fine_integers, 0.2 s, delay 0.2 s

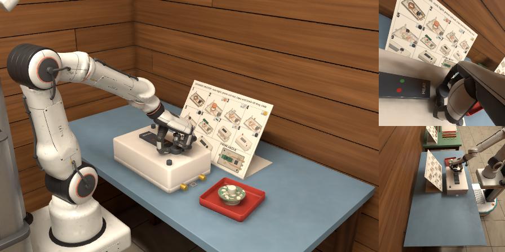R 492 25 97, 0 0 -100, 90 -43 -1, 21, tips 23 38 154, 24 96 156, 9 64 89, -15 60 80, -31 60 72. Base. Camera -384 -929 787, 64 65 -41, 72 -70 2
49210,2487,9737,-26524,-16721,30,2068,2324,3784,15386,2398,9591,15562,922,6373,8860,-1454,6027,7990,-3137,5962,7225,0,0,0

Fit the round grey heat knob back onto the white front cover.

49260,2511,10295,-26525,-16720,30,2492,2327,3459,15406,2385,9862,15595,925,6376,8853,-1478,5991,8046,-3081,5958,7209,-3,-4,0
